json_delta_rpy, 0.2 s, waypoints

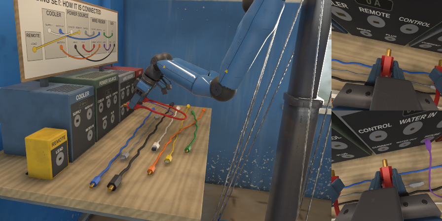R 581 -152 133, 50 -2 -86, -2 -100 0, 29. L 582 -8 133, 51 1 -86, 1 -100 0, 29. Base. Camera 237 1119 427, 16 -95 -26, -98 -18 5

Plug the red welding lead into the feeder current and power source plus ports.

{"right": {"position": {"x": 17.9, "y": 1.5, "z": -43.0}, "rotation": {"roll": 0.2, "pitch": -0.4, "yaw": 0.8}, "grip": 0.00}, "left": {"position": {"x": 18.5, "y": -3.1, "z": -43.4}, "rotation": {"roll": 0.0, "pitch": 0.0, "yaw": -0.7}, "grip": 0.00}, "base": {"forward": -0.1, "left": 0.2, "turn_left": 0.0}}
